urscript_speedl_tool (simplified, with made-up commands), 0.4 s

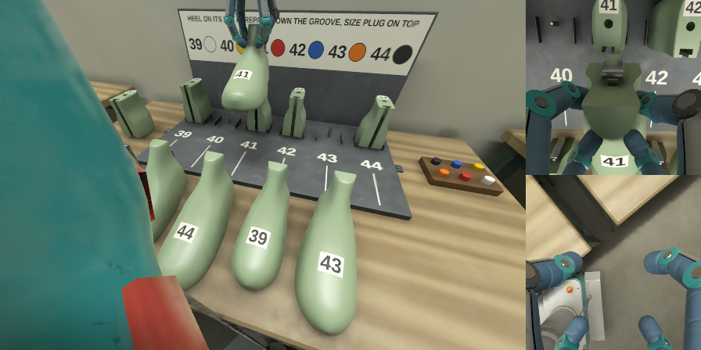R 443 86 -142, 25 95 19, -14 23 -96, 65, tips 0 -40 123, 39 0 123, 0 39 123, -39 0 123. L -20 63 471, 2 100 7, 86 -5 51, 33, tips 0 25 122, 28 0 122, 0 -22 122, -21 0 121. Base. Head 51 43. Camera 311, 0 68 73, 100 0 0

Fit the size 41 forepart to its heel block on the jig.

right: speedl(in_tool([0.000, 0.001, -0.001, 0.00, 0.00, 0.00]), a=5)
right: rq_move(121)
right: set_thumb([0.000, 0.000, 0.000])
right: set_index([0.000, 0.000, 0.000])
right: set_middle([0.000, 0.000, 0.000])
right: set_ring([0.000, 0.000, 0.000])
left: speedl(in_tool([0.013, -0.011, 0.039, 0.02, -0.01, 0.04]), a=5)
left: rq_move(218)
left: set_thumb([0.000, 0.000, 0.000])
left: set_index([0.000, 0.003, 0.000])
left: set_middle([0.000, 0.000, 0.000])
left: set_ring([0.000, 0.000, 0.000])
set_base([0.000, 0.000, 0.000])
set_head([0.00, 0.00])
